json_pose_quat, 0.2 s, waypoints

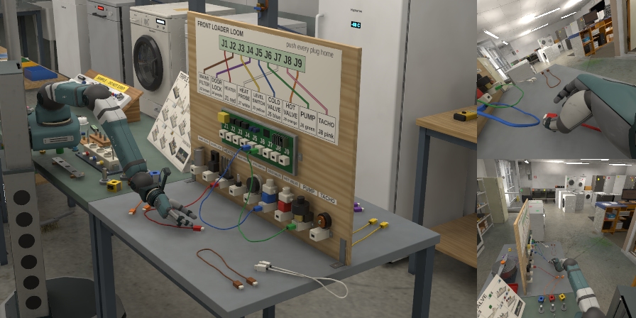R 397 -743 36, 80 -43 -42, -48 -88 0, 23, tips 15 21 124, 15 74 125, 6 44 74. Base. Camera -172 -2819 995, 31 89 -33, 94 -33 -1
{"arm": {"position": [0.397, -0.743, 0.036], "rotation": [0.132, 0.818, -0.208, 0.521], "gripper": 0.023, "thumb": [0.015, 0.021, 0.124], "index": [0.015, 0.074, 0.125], "middle": [0.006, 0.044, 0.074]}, "base": [0.000, 0.000, 0.000]}

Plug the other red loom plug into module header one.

{"arm": {"position": [0.378, -0.730, 0.084], "rotation": [0.133, 0.820, -0.214, 0.515], "gripper": 0.024, "thumb": [0.015, 0.020, 0.124]}}
